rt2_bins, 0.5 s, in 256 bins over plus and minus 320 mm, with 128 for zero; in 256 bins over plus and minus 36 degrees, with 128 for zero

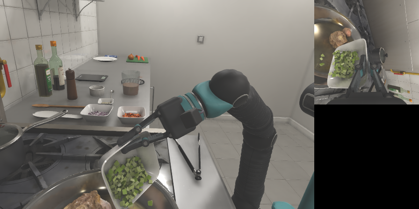R 563 328 215, 86 21 -46, 50 -27 82, 4. Camera 527 666 436, -5 -93 -37, -100 3 6

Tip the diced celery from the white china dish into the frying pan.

0 118 139 130 81 94 137 255
